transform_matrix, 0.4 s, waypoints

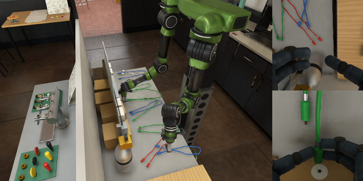R 434 -288 36, 8 1 -100, -8 100 1, 7, tips 0 -12 126, 12 11 129, -12 13 130. L 309 423 351, 0 -18 -98, 20 96 -17, 23, tips 0 20 129, 12 -19 131, -12 -19 130. Base. Camera 590 912 1229, -17 -73 -66, -97 25 -2
right matrix: -0.994 -0.080 0.079 0.434 -0.079 0.997 0.014 -0.288 -0.079 0.008 -0.997 0.036; gripper: 0.007; thumb: 0.000 -0.012 0.126; index: 0.012 0.011 0.129; middle: -0.012 0.013 0.130
left matrix: -0.980 0.201 -0.004 0.309 0.198 0.964 -0.178 0.423 -0.032 -0.175 -0.984 0.351; gripper: 0.023; thumb: 0.000 0.020 0.129; index: 0.012 -0.019 0.131; middle: -0.012 -0.019 0.130
base: 0.000 0.000 0.000

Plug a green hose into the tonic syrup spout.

right matrix: -0.994 -0.080 0.071 0.440 -0.079 0.997 0.009 -0.288 -0.072 0.004 -0.997 0.035; gripper: 0.000; thumb: 0.000 0.003 0.116; index: 0.012 -0.002 0.122; middle: -0.012 -0.002 0.122
left matrix: -0.980 0.201 -0.003 0.309 0.198 0.964 -0.178 0.423 -0.033 -0.175 -0.984 0.351; thumb: 0.000 0.021 0.130; index: 0.012 -0.020 0.130; middle: -0.012 -0.020 0.130
